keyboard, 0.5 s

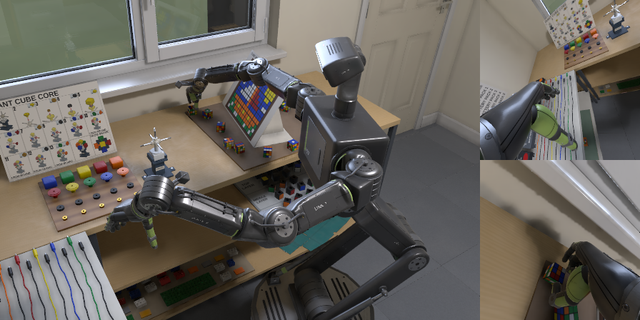R -197 1044 1896, 0 100 -1, -40 1 92, 29, tips 16 16 107, 16 77 108, 6 44 75, -10 40 66, -22 39 60. L -236 815 819, 0 100 1, 81 1 -59, 96, tips 15 12 123, 21 -106 124, 4 -106 125, -13 -107 122, -28 -104 102. Base. Camera 1086, 2 58 82, 100 -3 0

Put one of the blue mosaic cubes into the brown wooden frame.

R> f11 x1
